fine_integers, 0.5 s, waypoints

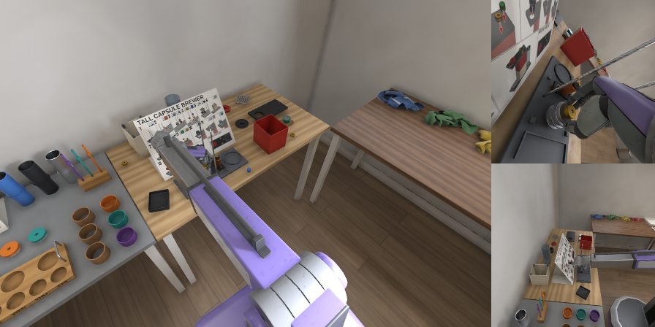R 718 -100 74, -28 -10 -95, -12 -98 14, 25, tips 12 27 122, 24 66 123, 6 68 123, -8 28 66, -17 31 57. Base. Camera 22 128 894, 55 -36 -75, -55 -84 0
71787,-9963,7386,29790,-2170,-4209,2527,1231,2680,12239,2386,6649,12261,644,6763,12334,-776,2828,6598,-1664,3095,5694,0,0,0

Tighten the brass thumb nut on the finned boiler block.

71531,-9894,7366,26394,11590,-2662,2954,1376,2429,12188,2388,6749,12257,647,6911,12328,-826,2878,7049,-1713,3095,6195,-18,22,0
